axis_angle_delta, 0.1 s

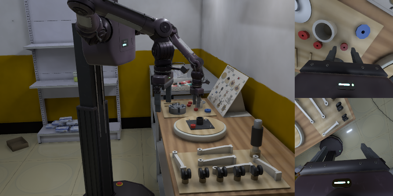R 442 -320 337, 0 0 -100, 0 -100 0, 110. L 380 517 58, 0 0 -100, 68 -73 -1, 47. Base. Camera 798 -1302 693, -38 88 -30, 92 39 -3

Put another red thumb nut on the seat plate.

right position: 0.0 0.0 0.0; rotation: 0.60 -0.80 -0.06 0.1
left position: -0.1 -0.1 -0.5; rotation: -0.07 -0.11 0.99 1.7
base: 0.0 0.0 0.0
